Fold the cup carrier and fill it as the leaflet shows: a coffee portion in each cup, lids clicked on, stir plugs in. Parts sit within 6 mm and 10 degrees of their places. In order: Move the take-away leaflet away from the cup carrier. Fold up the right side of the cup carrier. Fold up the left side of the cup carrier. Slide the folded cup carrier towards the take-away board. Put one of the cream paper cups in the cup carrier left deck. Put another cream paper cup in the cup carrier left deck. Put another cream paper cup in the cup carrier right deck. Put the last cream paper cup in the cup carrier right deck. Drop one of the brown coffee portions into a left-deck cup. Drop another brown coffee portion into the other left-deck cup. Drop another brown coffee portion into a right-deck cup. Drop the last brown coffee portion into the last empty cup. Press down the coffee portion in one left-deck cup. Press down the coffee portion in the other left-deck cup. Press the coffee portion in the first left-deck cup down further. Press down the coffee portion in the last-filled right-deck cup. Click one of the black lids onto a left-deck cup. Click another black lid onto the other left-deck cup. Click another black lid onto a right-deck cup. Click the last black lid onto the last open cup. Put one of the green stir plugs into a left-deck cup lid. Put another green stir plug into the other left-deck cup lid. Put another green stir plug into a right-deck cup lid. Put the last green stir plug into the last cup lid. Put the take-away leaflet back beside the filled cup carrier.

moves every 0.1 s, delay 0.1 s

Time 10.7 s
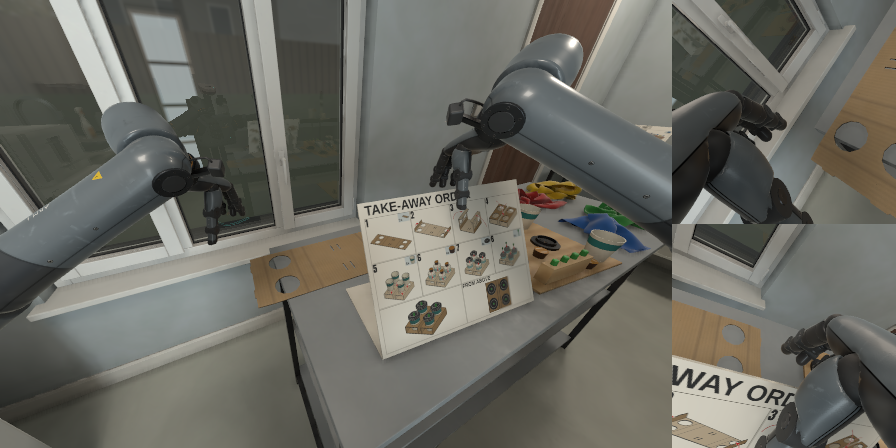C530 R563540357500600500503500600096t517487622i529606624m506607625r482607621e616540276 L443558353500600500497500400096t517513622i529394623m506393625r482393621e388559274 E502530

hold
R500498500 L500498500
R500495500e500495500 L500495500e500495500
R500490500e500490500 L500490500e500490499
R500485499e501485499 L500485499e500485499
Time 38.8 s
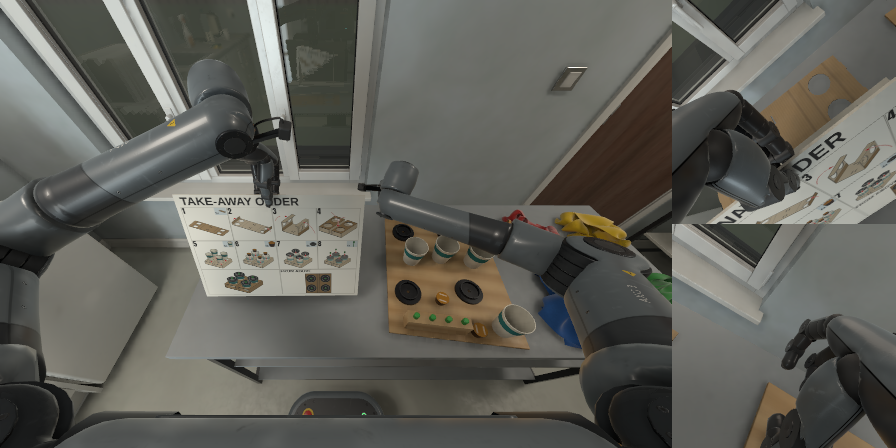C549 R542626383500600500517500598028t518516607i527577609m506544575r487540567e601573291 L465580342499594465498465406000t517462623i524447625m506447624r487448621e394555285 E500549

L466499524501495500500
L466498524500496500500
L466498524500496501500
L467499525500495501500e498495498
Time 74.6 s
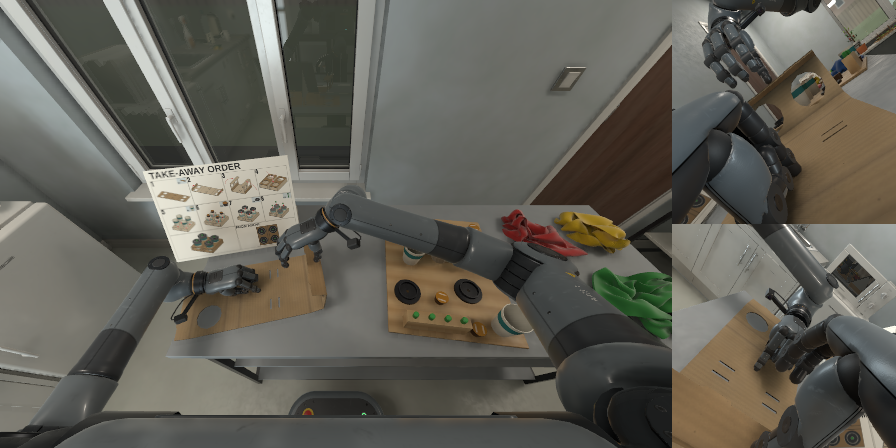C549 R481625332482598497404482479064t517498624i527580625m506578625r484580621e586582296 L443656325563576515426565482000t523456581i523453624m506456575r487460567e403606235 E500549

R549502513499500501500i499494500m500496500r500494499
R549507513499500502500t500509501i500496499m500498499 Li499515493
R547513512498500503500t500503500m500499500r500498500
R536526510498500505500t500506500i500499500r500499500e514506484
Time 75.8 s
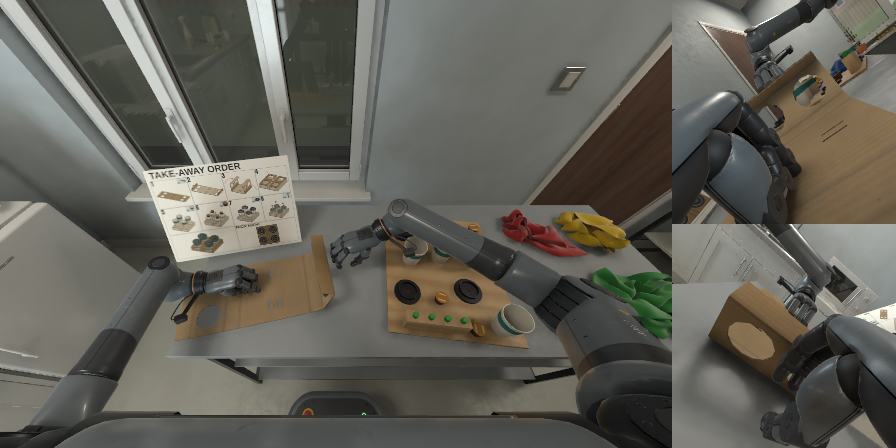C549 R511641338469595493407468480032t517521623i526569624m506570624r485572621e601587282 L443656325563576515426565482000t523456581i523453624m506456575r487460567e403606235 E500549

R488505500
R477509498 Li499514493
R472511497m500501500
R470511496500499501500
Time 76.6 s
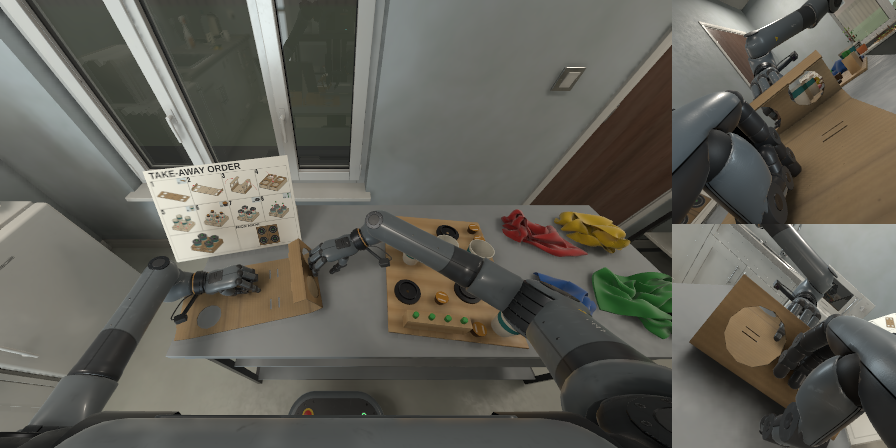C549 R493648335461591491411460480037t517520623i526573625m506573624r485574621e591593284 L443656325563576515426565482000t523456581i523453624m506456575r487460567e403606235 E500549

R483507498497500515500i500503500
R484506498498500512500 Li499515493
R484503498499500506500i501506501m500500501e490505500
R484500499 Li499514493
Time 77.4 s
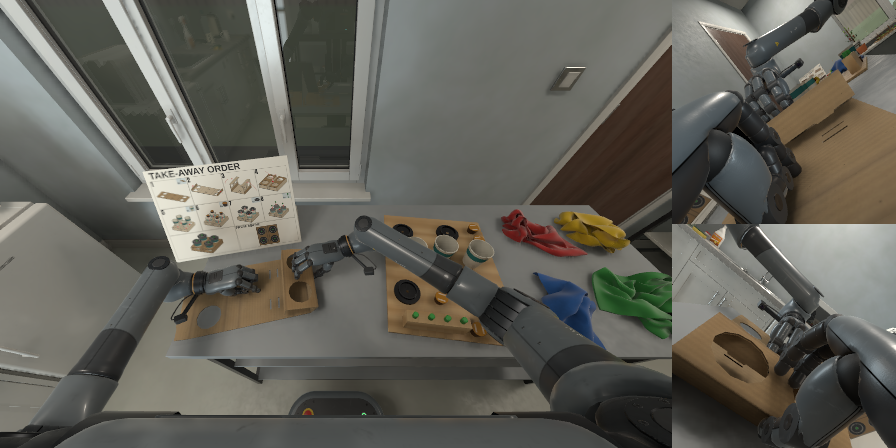C549 R480647332450586489416449481042t517516624i526576625m506574625r485574621e583598284 L443656325563576515426565482000t523456581i523454624m506456575r487460567e402606235 E500549

R492498500t500509499i500496499m500498499r500495500
Rt501513498i500495499m500497499
hold
Rt501509499r500499500
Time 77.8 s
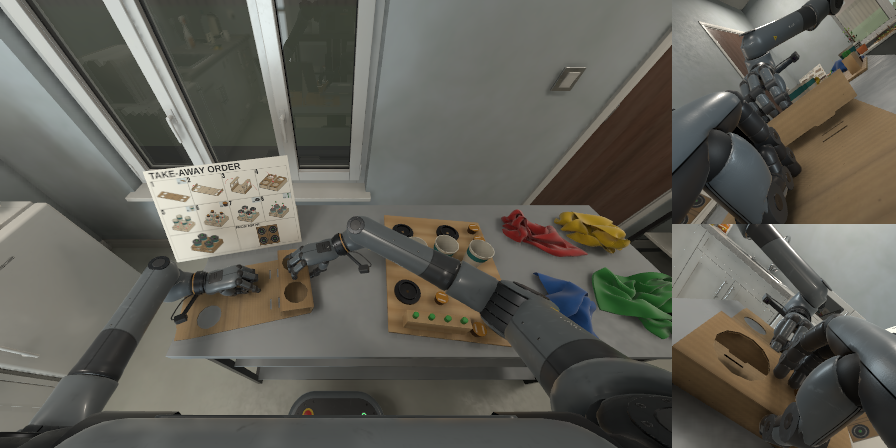C549 R479647332454588490414453481034t517521623i526571624m506572624r485569621e583597285 L443656325563576515426565482000t523456581i523453624m506456575r487460567e403606235 E500549

Rt500505499m500498500r500498500
Rt500503500i500501501
Rt500502500i500502501
Rt500501500m500500501
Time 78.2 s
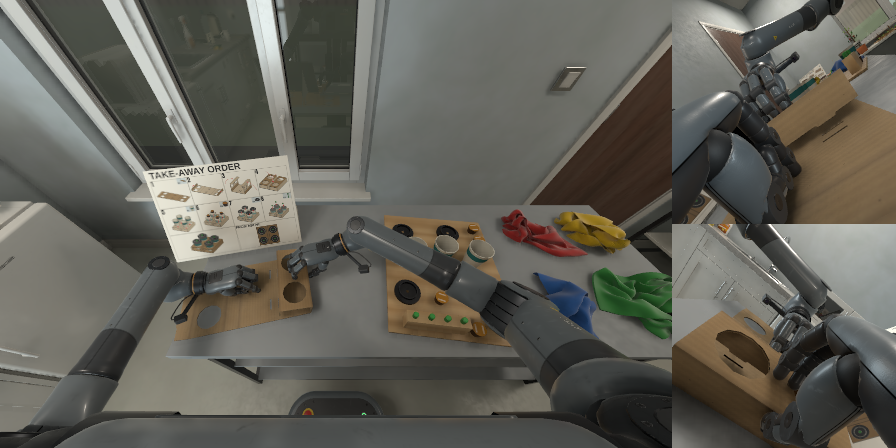C549 R479646332454588490414453481034t517521623i526571624m506572624r486568621e583597285 L443656325563576515426565482000t523456581i523453624m506456575r487460567e403606235 E500549

R496503501i500501500
R493504500t500501500i500501500
R494504501500500499500i500501500
R497503501
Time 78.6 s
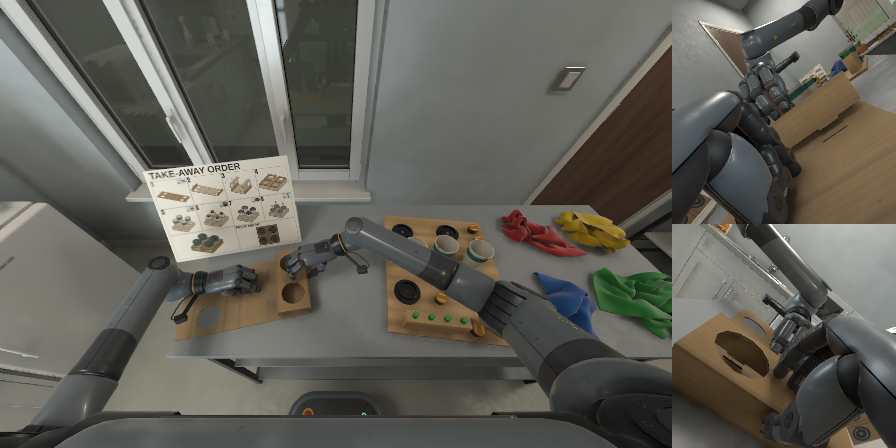C549 R477647331454588490414453481035t517520624i526573625m506571625r486568621e582597286 L443656325563576515426565482000t523456581i523453624m506456575r487460567e403606236 E500549

Rt500501500
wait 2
R498503501i500501500
R497504501
hold
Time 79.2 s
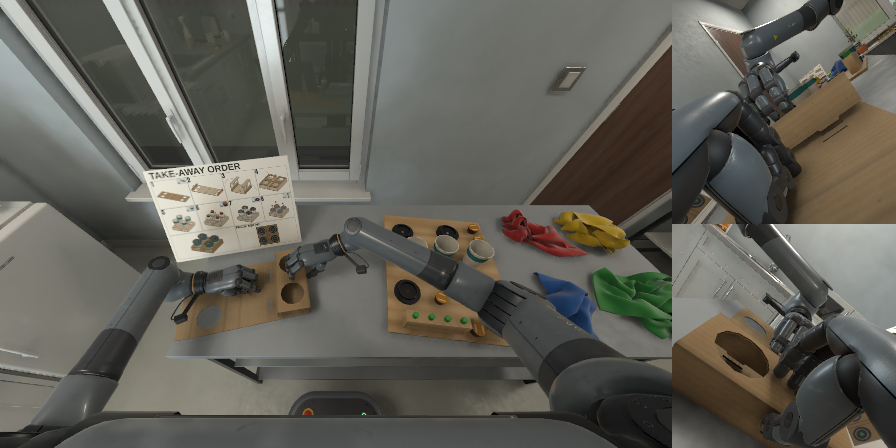C549 R477647331454588490414453481036t517520624i526573625m506572625r486568621e582597286 L443656325563576515426565482000t523456581i523453624m506456575r487460567e403606236 E500549

Rt500501500
R499504502
R499505502
R499506501
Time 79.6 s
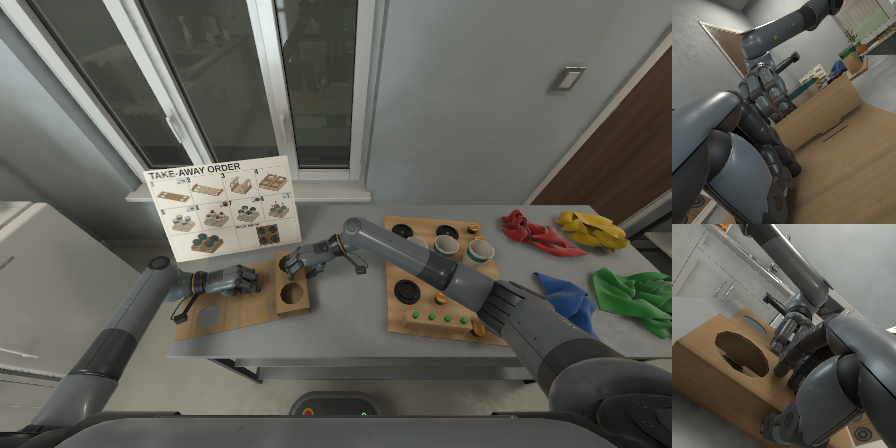C549 R477647331454588490414453481036t517520624i526574625m506572625r486568621e582597286 L443656325563576515426565482000t523456581i523453624m506456575r487460567e403606236 E500549

R499506501
hold
hold
R501500502t501500500r500501500 L499501499
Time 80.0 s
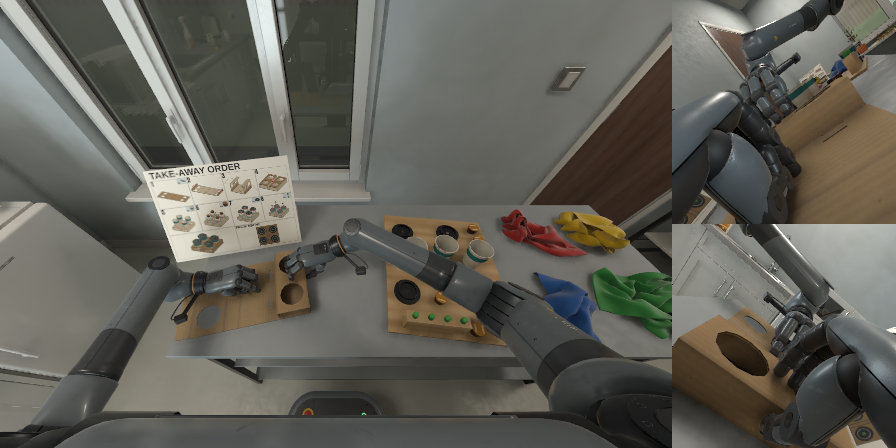C549 R477648331454588490414453481036t516520624i526574625m506572625r486568621e582597285 L443656325563576515426565482000t523456581i523453624m506456575r487460567e403606236 E500549

R504493503t500499500i500501500m500502500r500504501 L499489499
R505484503t500497500i500503500m500504500r499508500 L499475500i499513493
R505477501t500497500m500505500r499508500e511490504 L500464500i500502499
R505478500e510490504 L501468499i500496502
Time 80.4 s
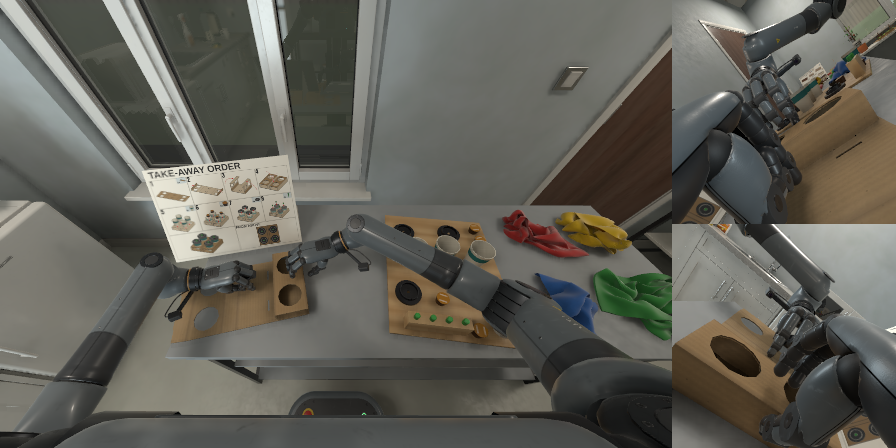C549 R479641331455589490413454481041t517518624i526576625m506576625r485575621e586594285 L443646324562577515425564481000t523457581i523462620m506456575r487460567e400603231 E500549

R504483500 L501477499i500494503
R502492501t500499500r500501500 L500489501
Li500498501
hold
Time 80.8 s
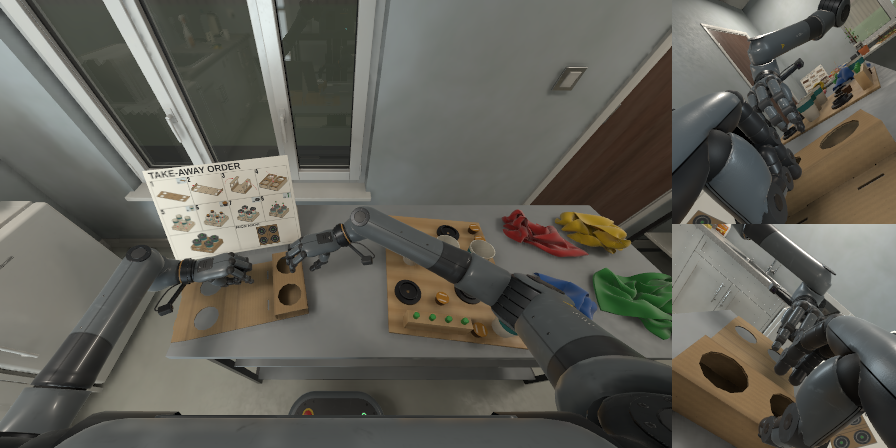C549 R480637332455589490414454481043t517517624i526577625m506577625r485577621e588593286 L443640324562577515425564482000t523456581i523455623m506456575r487460567e399602230 E500549

R500500499 Li500499500
R500500499 Li500499500
Li500499500
Li500501500
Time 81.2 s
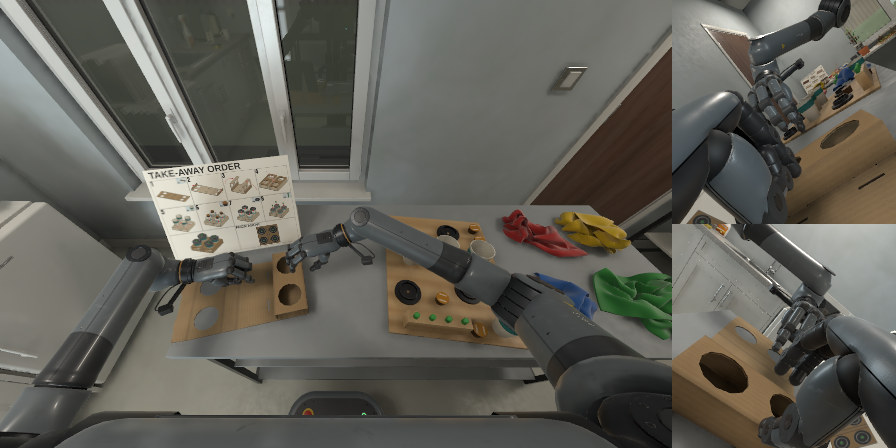C549 R480637332455589490414454481044t517517624i526577625m506577625r485577621e588593286 L443640324562577515425564482000t523456581i523453623m506456575r487460567e399602230 E500549

R500500499
R501500498 Li500501500
L500500499i500499500
Li500501500
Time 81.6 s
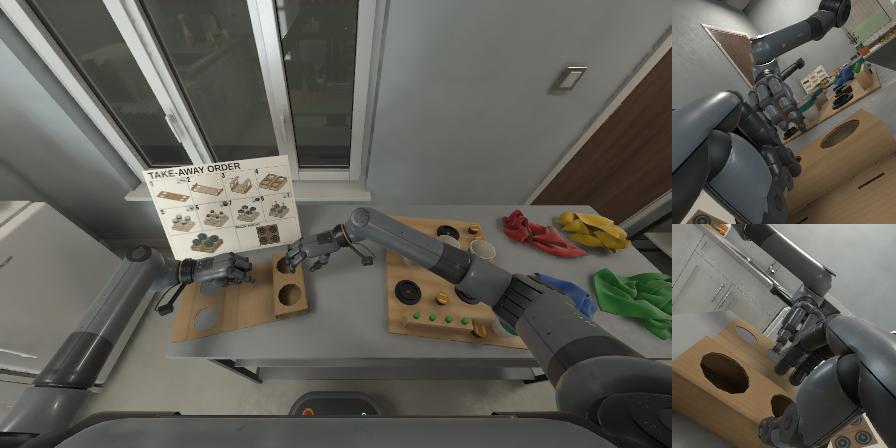C549 R480637331455589490414454481044t517517624i526577625m506577625r485577621e588593286 L443640324562577515425564482000t523456581i524452624m506456575r487460567e399602230 E500549

Li500501500
hold
Lt500500501i500498500
Lt499501514i501485504
Lt497516536i503468505
Lt494544540i504457502
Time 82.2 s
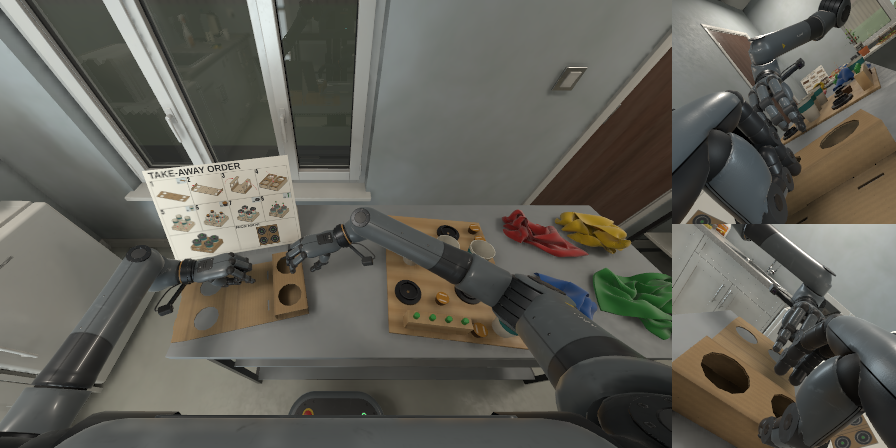C549 R480637331455589490414454481044t517517624i526577625m506577625r485577621e588593286 L443640324562577515425564482000t523456589i524444626m506456575r487460567e399602230 E500549

Lt495554525i504462498
Lt498537507i503472495
Lt500517498
Lt500507498
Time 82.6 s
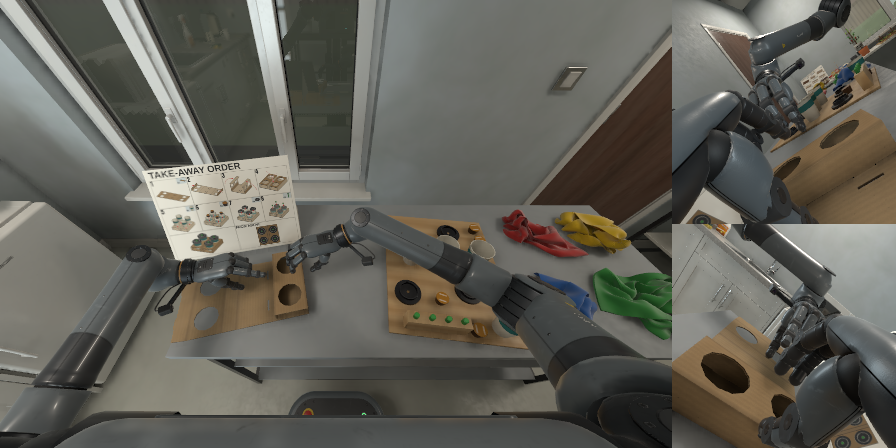C549 R480637331455589490414454481044t517517624i526577625m506577625r485577621e588593286 L443640324562577515425564482061t517506624i528402626m506456575r487460567e399602230 E500549

hold
Rt501500500i500502500
Rt521511500i501515500m500507501r500502501
Rt545532491i503534494m500528502r499514501
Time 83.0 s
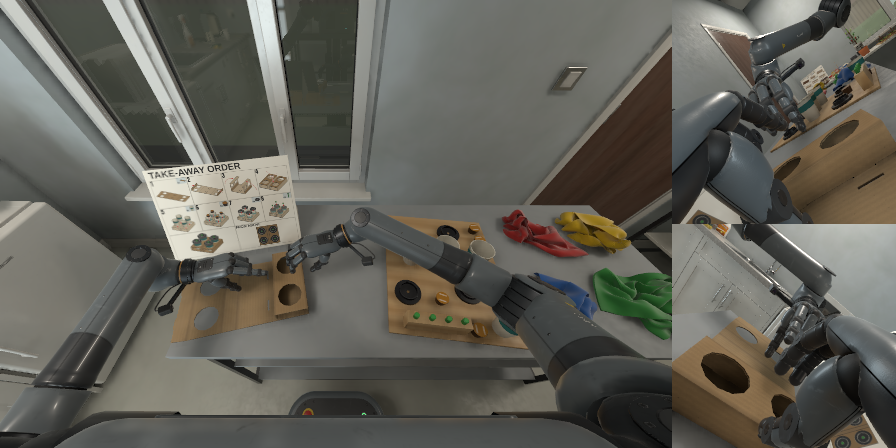C549 R480637331455589490414454481044t517517624i526577625m506577625r485577621e588593286 L443640324562577515425564482071t517513622i529395624m506456575r487460567e399602230 E500549

Rt551552474i505551481m500548495r497536497
Rt529564459i505545477m500561479r495552485
Rt494558460m500540481r496544481
Rt483536475i501510491m500523483r497529480
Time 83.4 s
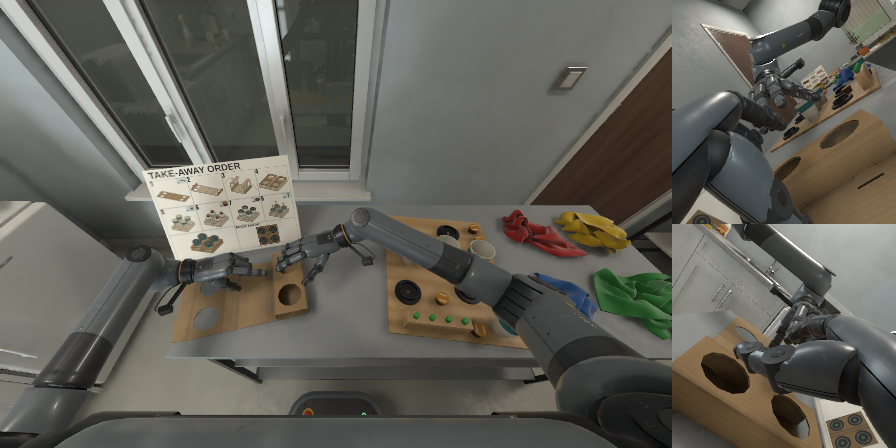C549 R480637331455589490414454481045t575567600i532629609m506628620r481614618e588593286 L443640324562577515425564482071t517513622i529395624m506456575r487460567e399602230 E500549

Rt491511492i501505495m500504496r499508493
Rt498497503i499489510m500487509r500497502
Rt497482511i495457526m500446520r503468518
Rt486470512i492425525m500409495r507422507
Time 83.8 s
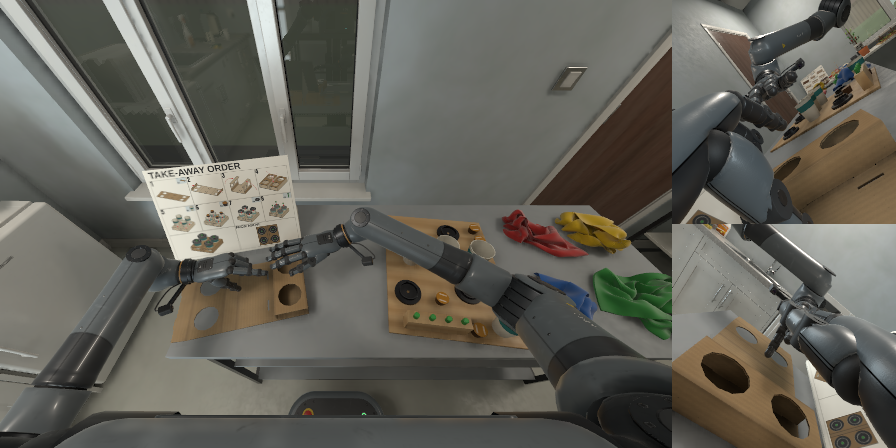C549 R480637331455589490414454481025t562599577i533638602m506645609r479638603e588593286 L443640324562577515425564482071t517513622i529395624m506456575r487460567e399602230 E500549

Rt473460505i493426511m500417463r507413472
Rt469462495m500454452r504441449
Rt478474494i498481497r501479459
Rm500499490
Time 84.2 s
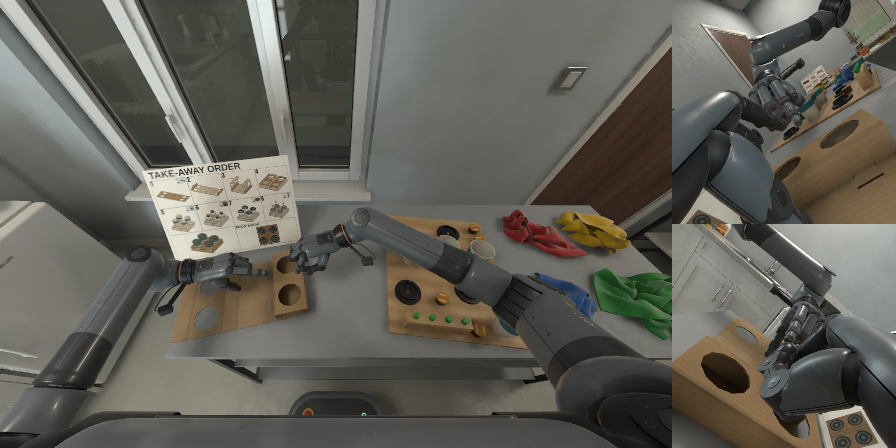C549 R480637331455589490414454481000t535553588i524549624m506545581r487542576e588593286 L443640324562577515425564482071t517513622i529395624m506456575r487460567e399602230 E500549

Rt492496495i500502500m500500497r500499495
Rt492497495i500506502 L499500500500499500500t500496501i500504501
Rt492497496 L496501499498495501500t500491502i499509501
R497501500t493497496i501510504 L494502498496490502500t500489502i499512501
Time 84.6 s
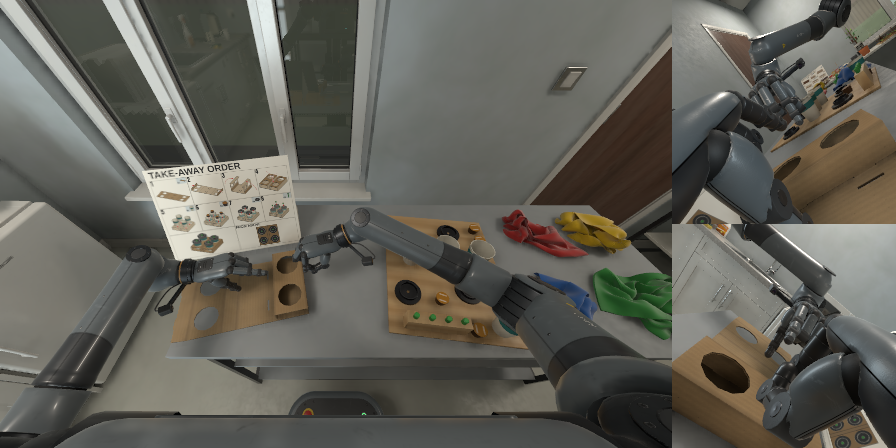C549 R480637331455589490414454481000t534546586i523540621m506544576r487540567e588593286 L443640324562577515426564481070t517512622i529396624m506456575r487460567e399602230 E500549

R489505499t493496497 L491503497495487503500t500487499i499510499
R482508499500500501500t493496496i501511504 L489503496494485504500t500488494i500509493e495491476
R480509500 L489504496493484504500t500489490i500511488e495489476
R484508500500500501500 L489504496493483504500t500489486i500511486e497490477
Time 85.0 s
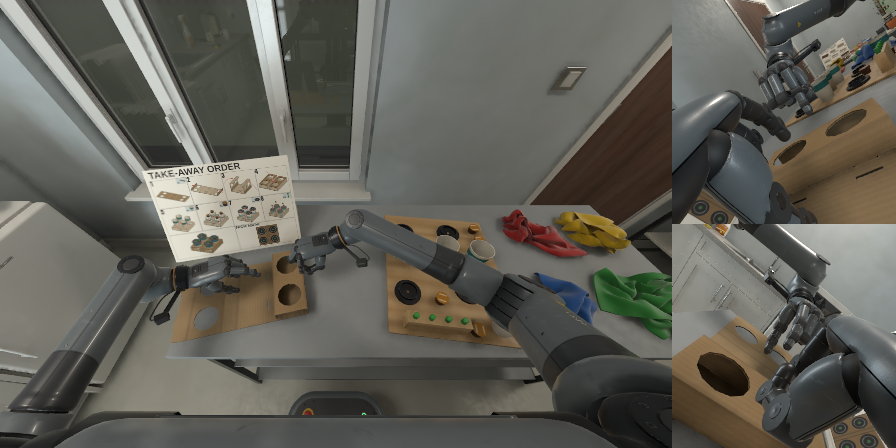C549 R476639331454588490414453481000t535545586i523538620m506544575r487540567e584594287 L439641323555581520428558463045t517496622i527412624m506456575r487460567e397599221 E500549

R492504500t494496496i501513505 L489504497493483504500t500493497i500503500m500500499e497490478
Ri501514505 L490504497494484504500t499501499i500498500m500500499e496489480
R500500500500500500500t494496496 L490503496494484504500t500499496i500502496m500500501
R500500500t494496497i501515506 L490504496493484504500t500494498i499508496m500500499r500500499
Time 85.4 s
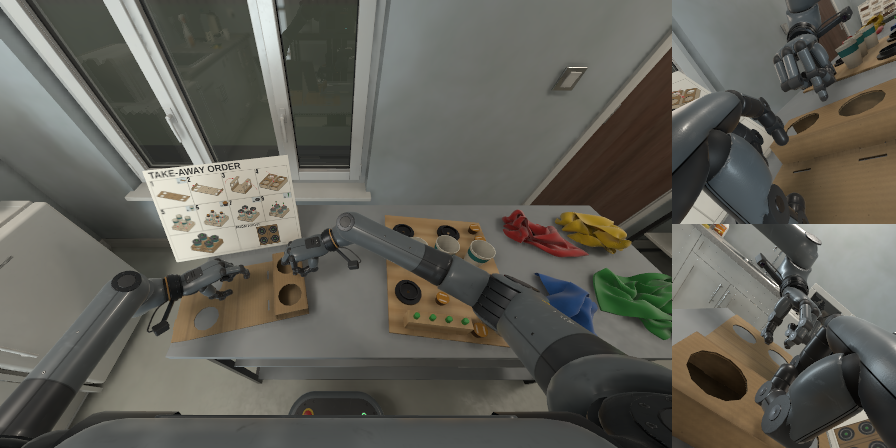C549 R472641331453588490414452481000t534543585i523538620m506544575r487540567e581595287 L433644321544587524439548437033t517487613i527420615m506456574r487460567e395593210 E500549

Rt495498496 L489504497493484503500t500501499i500499499m500500499
Rt498499497i500504501 L489504498494483504500t500501500i500499500m500501500r500500501
Rt499500498i500499499 L490504497494483504500t501494498i500505497m500500499r500500499
Rt498501499i500498499 L490503497494484504500t500499497i500501497m500500501r500500501
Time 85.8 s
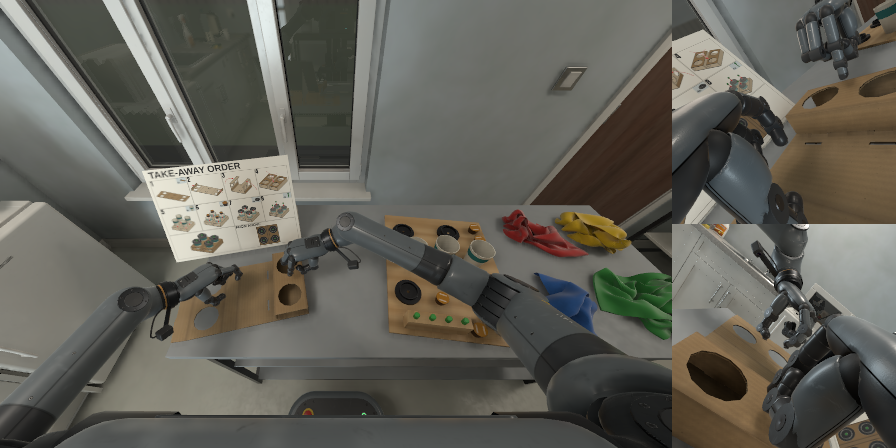C549 R472641331453588489414452481000t529541582i524551625m506544575r487540567e581595287 L428646320534591524453538421030t517486611i527422612m506456574r487460566e393588205 E500549

Rt498501499i500497499 L490504497494484504500t500497499i500503499m500500499r500500499
Rt498502499 L490504497493484504500t499503499i500497500m500500501r500500501
Rt497502499i500497499 L490504497493484504500
L490504498493483504500t500502499
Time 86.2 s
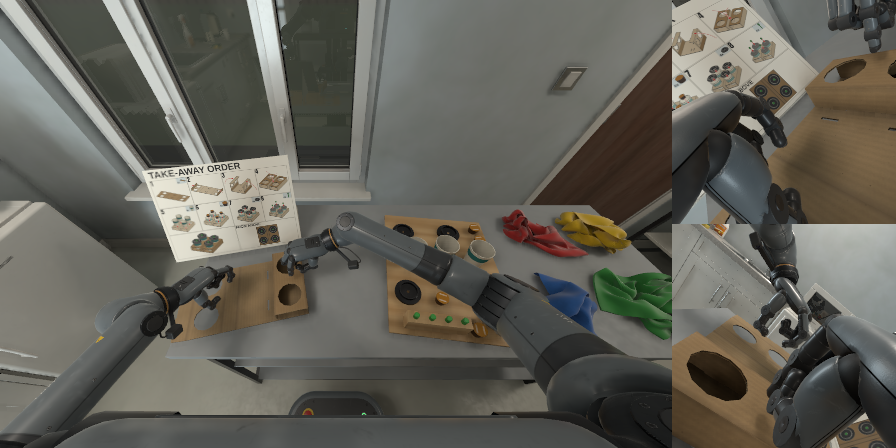C549 R472641331453588489414452481000t527542581i524548624m506544575r487540567e581595287 L423647319524595521472528408025t517482609i526425609m506457574r487460566e397589200 E500549

L489505498493483504500
Ri500499500 L489504498493483504500
Rt499501500i500499500 L489504498493483504500
Ri500501500 L489504498493484504500
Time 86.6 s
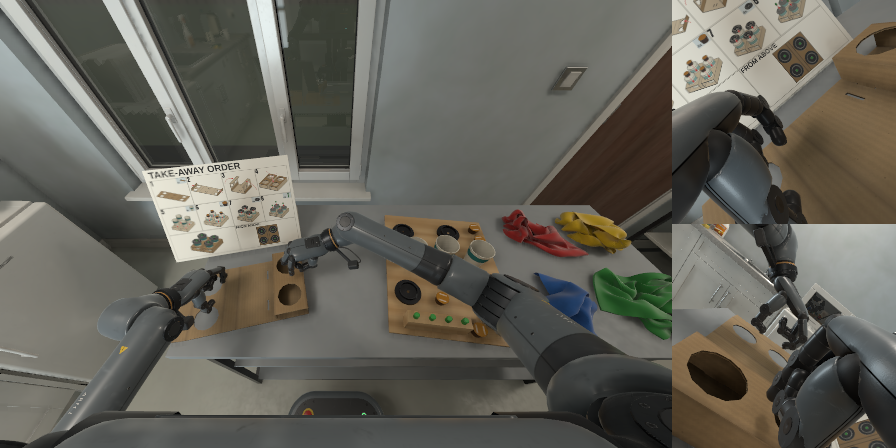C549 R472641331453588489414452481000t524543581i523546623m506544575r487540567e581595287 L418649317513598515498515401028t517484608i527423609m506456575r487460567e412602197 E500549

L489505498493484505500
L489505498493484505500
Ri500501500 L490505498493484504500
L490505498493485503500
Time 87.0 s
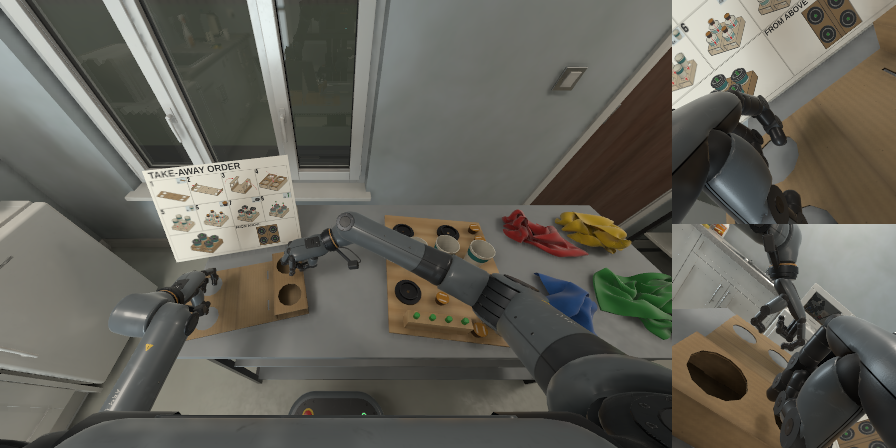C549 R472641331453588489414452481000t523543581i523547624m506544575r487540567e581595287 L413651316505600508519507402028t517484608i527423609m506456575r487460567e419607199 E500549

L492503499495488503500
L494502499496492503500
hold
hold
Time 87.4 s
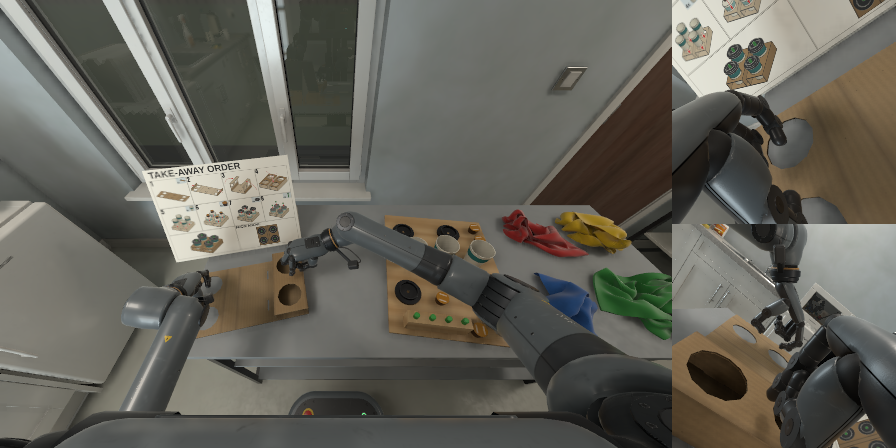C549 R472641331453588489414452481000t523543581i523547624m506544575r487540567e581595287 L409652315500600500537500407028t517484608i527423609m506456575r487460567e424611203 E500549

L500500500500500500500
hold
hold
R499507499 L498508498
R499513499 L495516496
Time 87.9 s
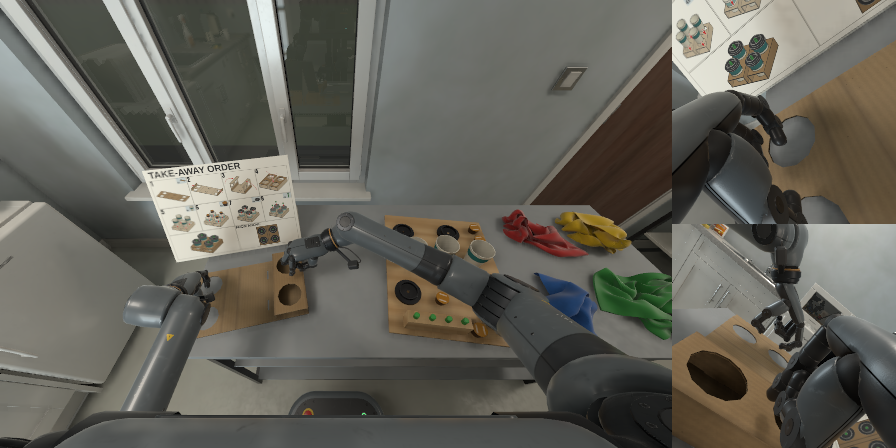C549 R471642331453588489414452481000t523543581i523547624m506544575r487540567e580596287 L408654315500600500537500407028t517484608i527423609m506456575r487460567e425611203 E500549

R499510500 L496518497
R500503500 L499515499
L500508500
hold
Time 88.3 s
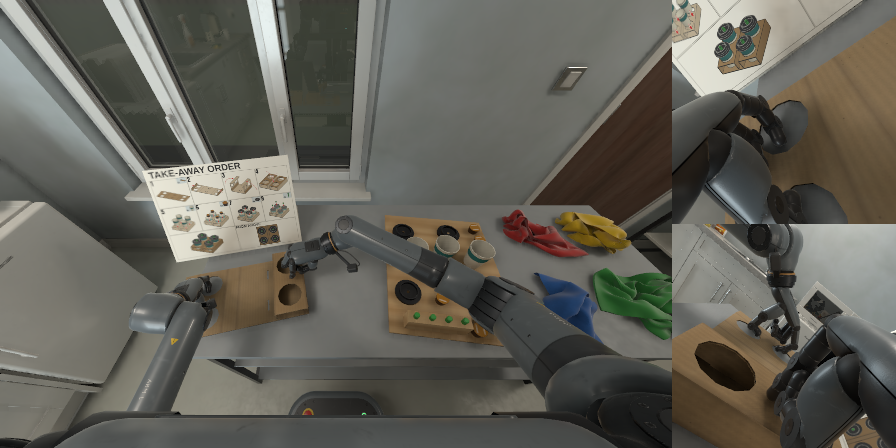C549 R471645331453588489414452481000t523543581i523547624m506544575r487540567e579597287 L407659315500600500537500407028t517484608i527424609m506456575r487460567e426611203 E500549

hold
hold
Li500499501
R500503500 Li500498501
R500506500
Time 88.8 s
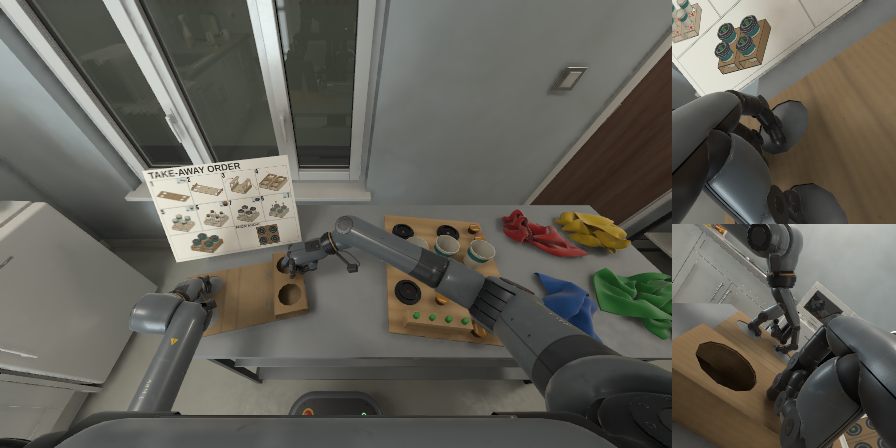C549 R471645331453588490414452481000t523543581i523547624m506544575r487540567e579597287 L407659315500600500537500407028t517484608i527424609m506456575r487460567e426611203 E500549

R499507500
R500508500
R500510500 Li500498501
R499511500
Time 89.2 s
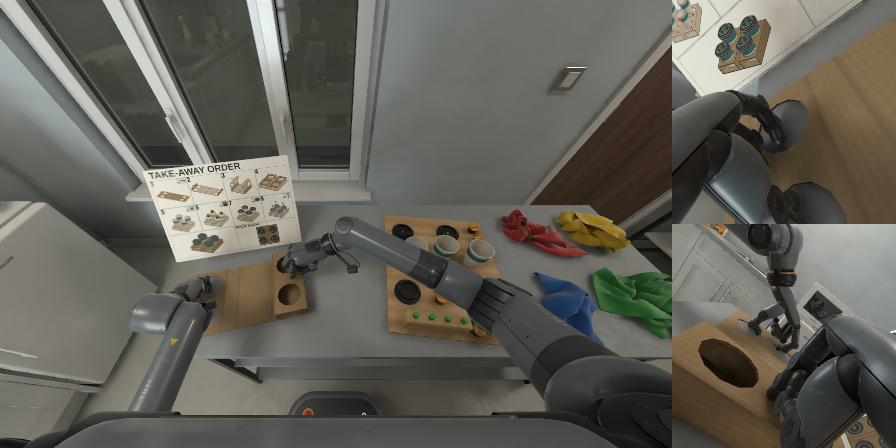C549 R471646331453588490415452481000t523543581i524547624m506544575r487540567e578597287 L407659315500600501537501407028t517484608i527423609m506456575r487460567e425611203 E500549

hold
R500511500
L500503501
Li500499501
Lt500498500i500502501
R499512500 Lt500495500i500505500
R499513500 L500502501
Lt500496500i500505500
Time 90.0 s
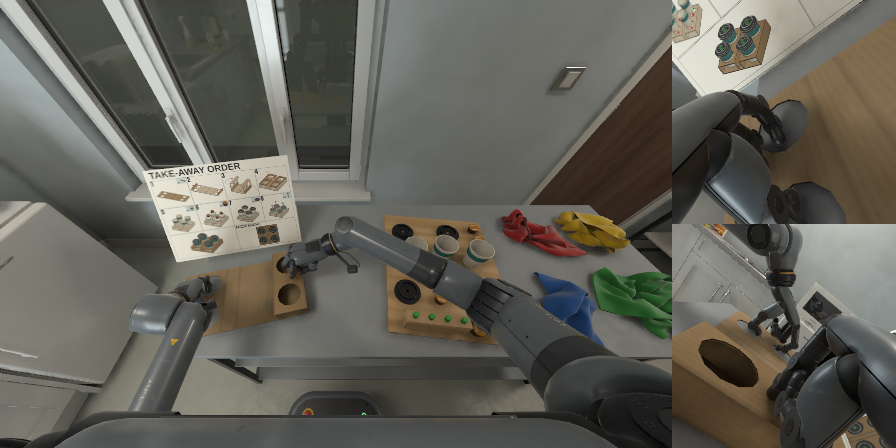C549 R471646331452587489415451481000t523543581i523547624m506544575r487540567e577597287 L407659315500600501537501407024t517481608i527425609m506456575r487460567e425611203 E500549

Li500505500
Lt500498500i500505500
Ri500501500 Lt500498500i500504500
Lt500498500i500499500
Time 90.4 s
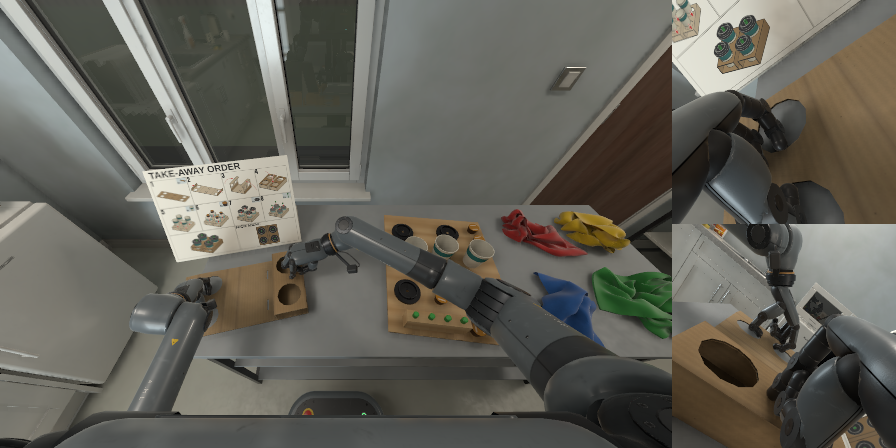C549 R471646331452587489415451481000t523543581i523547624m506544575r487540567e577597287 L407659315500600500537500407018t518478608i526430609m506456575r487460567e425611203 E500549

L499503501t500497500i500499500
Lt500497499i500505499m500500499r500500499
L499502502t500492497i499511496m500500497r500500497
Lt501487495i499516493
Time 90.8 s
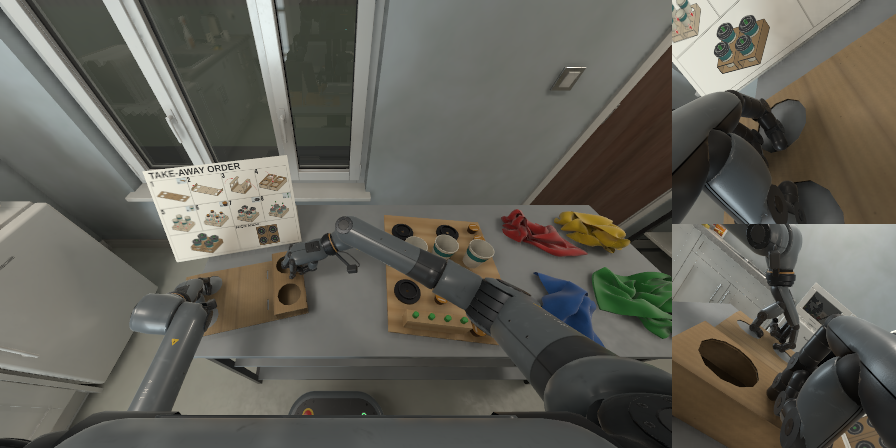C549 R471646332452587489415451481000t523543581i524547624m506544575r487540567e577597287 L407659315500600500537500407017t518477608i526430609m506456574r487460566e425611203 E500549

Li499515494m500500497r500500497
Ri500501500 Lt502485495i499516493m500500497r500500497
Lm500500497r500500497
Lm500500497r500500497
